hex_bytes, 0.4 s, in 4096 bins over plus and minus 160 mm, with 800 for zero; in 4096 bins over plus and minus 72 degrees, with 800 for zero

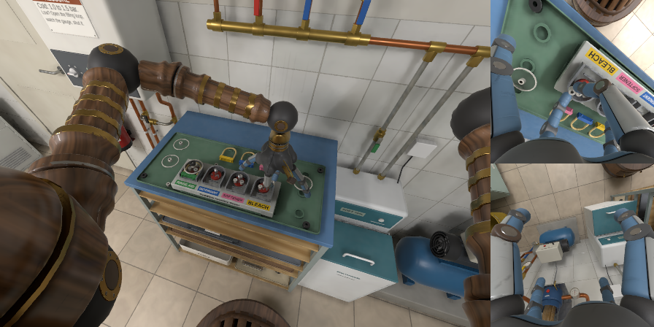R 820 447 153, 0 100 0, -25 0 97, 195, tips 0 -110 179, 109 0 179, 0 109 179, -109 0 179. L 100 606 449, 1 100 0, -48 1 -88, 12, tips 0 16 178, 129 0 169, 0 -16 179, -129 0 170. Base. Camera 706, 0 75 66, 100 0 0

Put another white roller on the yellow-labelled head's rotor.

8048037FD8008008000008008008008008008008008008008008008007558788047FE801809FFF800800800800800800800800800800800800800800800
